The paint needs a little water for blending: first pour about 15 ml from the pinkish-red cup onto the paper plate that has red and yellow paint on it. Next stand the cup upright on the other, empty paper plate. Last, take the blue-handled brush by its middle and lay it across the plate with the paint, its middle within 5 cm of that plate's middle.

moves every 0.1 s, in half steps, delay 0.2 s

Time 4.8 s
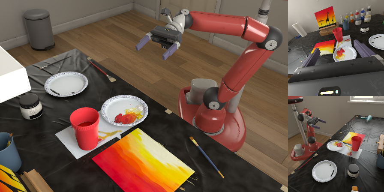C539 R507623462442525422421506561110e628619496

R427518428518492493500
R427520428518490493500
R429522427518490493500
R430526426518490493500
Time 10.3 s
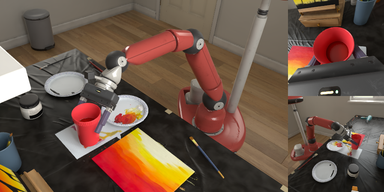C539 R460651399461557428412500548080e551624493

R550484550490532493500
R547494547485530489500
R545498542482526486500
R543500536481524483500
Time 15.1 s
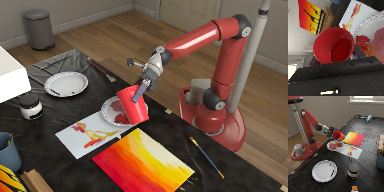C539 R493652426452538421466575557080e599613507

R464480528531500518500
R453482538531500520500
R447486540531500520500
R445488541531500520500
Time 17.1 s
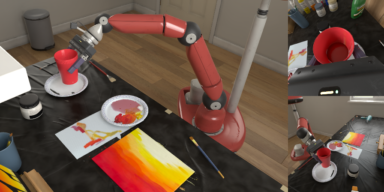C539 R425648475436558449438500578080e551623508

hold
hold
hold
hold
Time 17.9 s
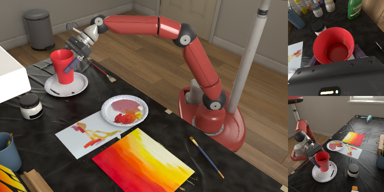C539 R421650477436557449438500578080e546626510

hold
hold
R503512499
R503524499
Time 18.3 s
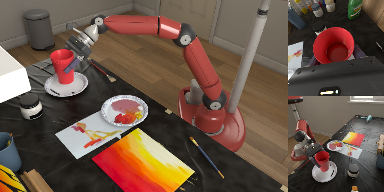C539 R422650477436557449438500578080e546626510

R502528501
R502520501
R502514501
R503510499
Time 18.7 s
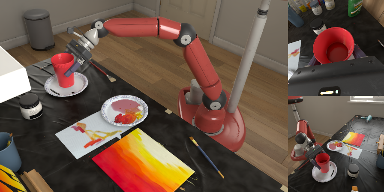C539 R422654477436557449438500578080e547626510

hold
R501502498502500501530
hold
hold
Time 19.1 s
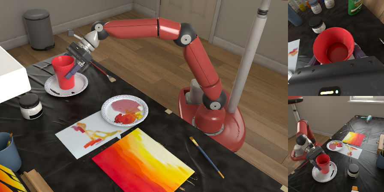C539 R422656477436557449438500578080e547625510

R502500501
hold
hold
R504496502
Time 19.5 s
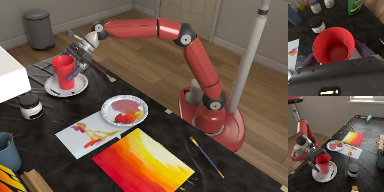C539 R422657477436557449438500578110e547626510

R520482513
R540464528
R563446545
R578436552503498499500
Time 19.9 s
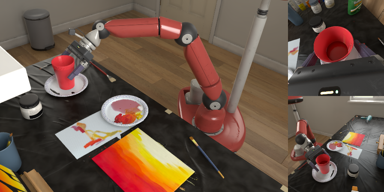C539 R424655479436557449438500578110e548625511

R597434547517494496500
R609442530533492495496
R618458495541488492500
R620478461544484489496
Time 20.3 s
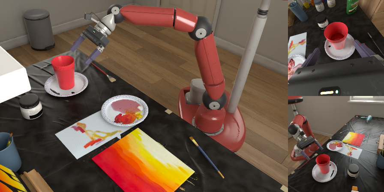C539 R441642489438562452436494576110e562618511

R618494436545480487500
R613504423545478487496
R610508415543474486500
R607510411540470485496
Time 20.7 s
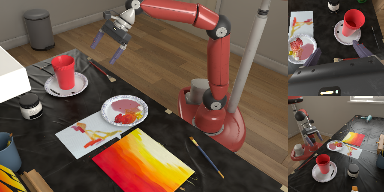C539 R465638481447578467426477564099e579614506

R602512412533468484500
R601514409529466484496
R600514406522464485500
R601512405516462488496
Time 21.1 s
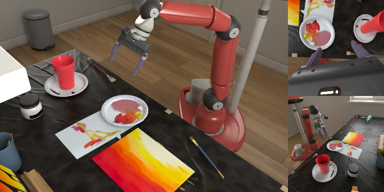C539 R487641463461590479413471540091e588613504

R599514404507460490500
R600514402499458488496
R600516402494458484500
R600518402492458479496
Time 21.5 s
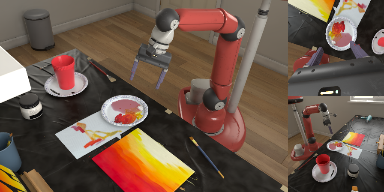C539 R508644443474594479404476511083e591613503

R600520402490460478500
R599520404489462480496
R596524405491466485500
R594530406493468490496
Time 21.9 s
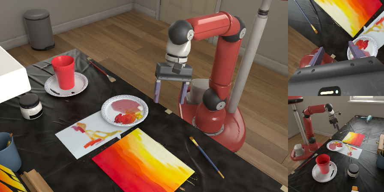C539 R529647423494595469402488484075e591613501

R587538412495472496500
R578546421496476500496
R562550433497482503500
R545550448497490501496
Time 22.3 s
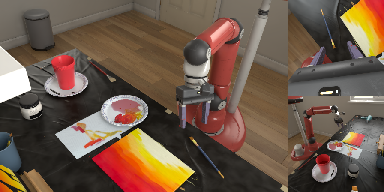C539 R550656402507594466408492461066e588613497

R524544465e481502489
R511536481498498499496e483502495
R501520492
R503508497500500500496
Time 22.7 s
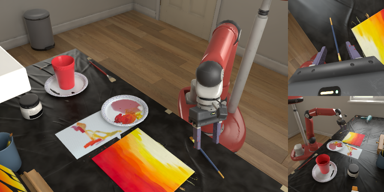C539 R556665393508594466410492457059e585614494

hold
R499496502500500500496
hold
R499498502498500499496
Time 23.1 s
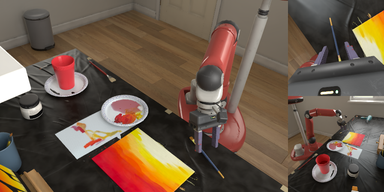C539 R557667393508594466410492457051e584614494

hold
R499498502500500500496
hold
R503508499500500500496
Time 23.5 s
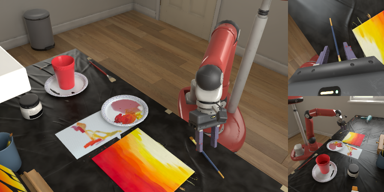C539 R556666393508593465410491457043e584614494

R506520496500498500500
R508528492500498500496
R506528492
R502522495500500500496
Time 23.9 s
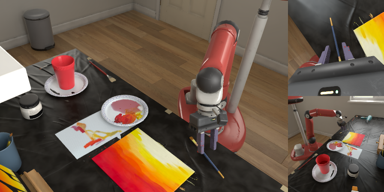C539 R557669392508594466411492456035e583614494

R500514496
R499508497
R500504500
hold
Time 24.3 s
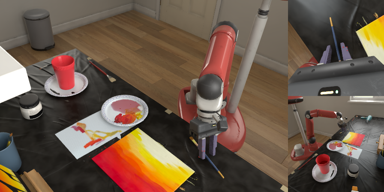C539 R558673391508594466411492456031e582614493

R500504500499500502496
hold
R498504499500500500496
hold
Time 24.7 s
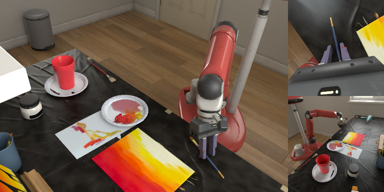C539 R558673391508594466411491456027e582614493

R496504498498500499496
hold
R498504499499500502496
hold
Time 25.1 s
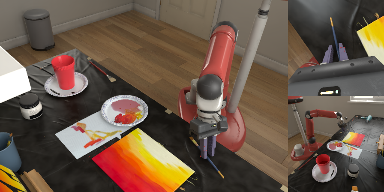C539 R558673391509593466411492455019e582614493

R498504499499500502496
hold
R497504501500500500497
hold
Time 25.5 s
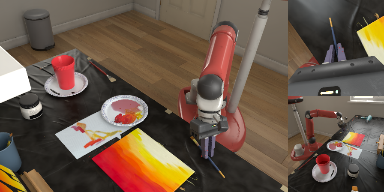C539 R558673390508594466411491455012e582614493

R496504500500500500497
hold
R496500500
R497490501
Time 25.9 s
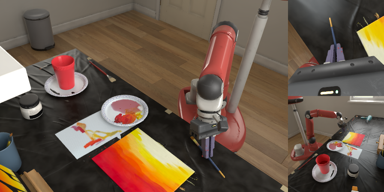C539 R558673390509594466411492455007e582614493

R497474501
R498458504
R496450505
R492456508
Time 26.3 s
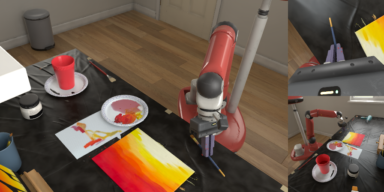C539 R558670390508594466411492455006e582614492

R490466507
R493482506
R497492503
hold
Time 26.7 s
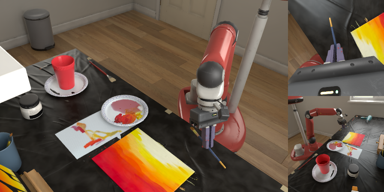C539 R556662391508594466411492455006e582614493

hold
hold
hold
hold
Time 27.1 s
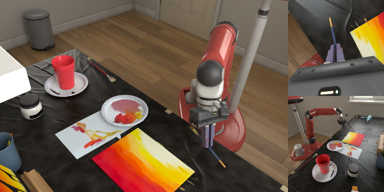C539 R556662391508594466411492455006e582614493

R498500504
hold
hold
hold
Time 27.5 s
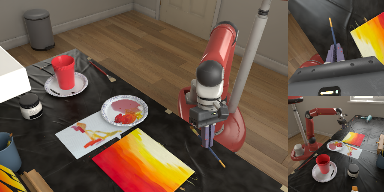C539 R556662392508594466411492455006e582614493

R482488516500508500500
R460478531500516500500
R439472545499524502500
R426474555500530500500
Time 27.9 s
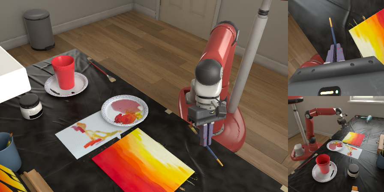C539 R553661394507594466409492459006e583614493

R416478561500534500500
R413482564500536500500
R410486565500536500500
R412488566500534500500
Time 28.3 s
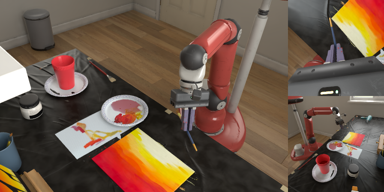C539 R538656405499594465403491479006e586613497

R412492566500534500500
R412494566499534502500
R410498565499536502500
R412500566502536501500
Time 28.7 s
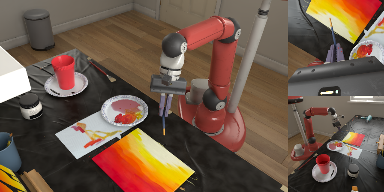C539 R520654418491593466400492504006e586613499

R415508563502532501500
R424514558500530500500
R435524548500528500500
R447534540500524500500
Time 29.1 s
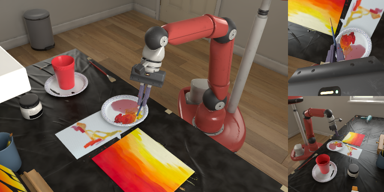C539 R501655431483594469404491528006e582614499

R466544527499518502500
R482546516499514502500
R494540508
R498536504
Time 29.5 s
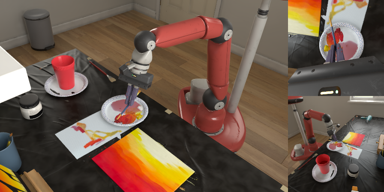C539 R492663438478593472410492543006e579614500

R499526502
R500516500
R502508501
R502504501500500500521
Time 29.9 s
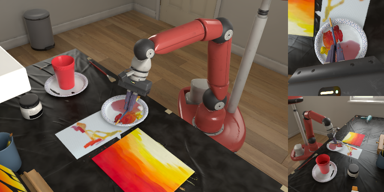C539 R491670439477593472411491545006e579614500

hold
hold
hold
R502496501
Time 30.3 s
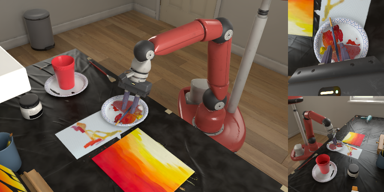C539 R491671439477593472411491545027e579614500

R507480505
R510458511500500500540
R516438518500500500540
R519428521500500500540
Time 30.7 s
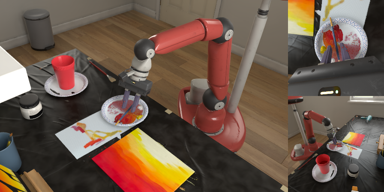C539 R492668439477593472411491545027e580614500

R520424524500500500540
R518426523500500500540
R515436520500500500534
R513450515
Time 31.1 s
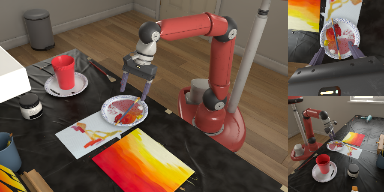C539 R495653444477593472411491544083e584613501

R508470508
R503488503
hold
hold
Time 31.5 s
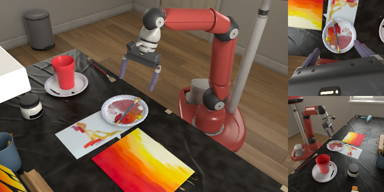C539 R498645446477593472411491544110e585613502

hold
hold
hold
hold
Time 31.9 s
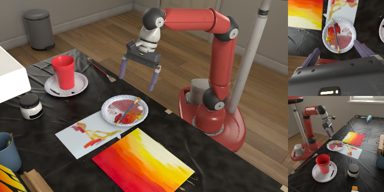C539 R497645446477593472411491544110e585613502

hold
hold
hold
hold
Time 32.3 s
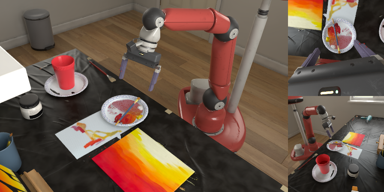C539 R497645446477593472411491544110e585613502

hold
hold
hold
hold
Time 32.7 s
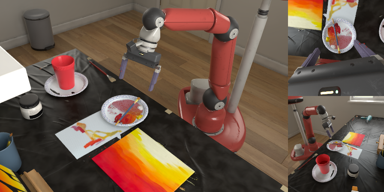C539 R497645446477593472411491544110e585613502

hold
hold
hold
hold
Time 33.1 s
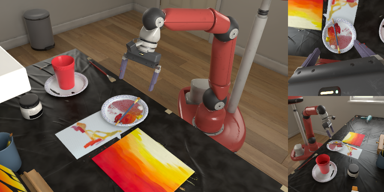C539 R497645446477593472411491544110e585613502

done
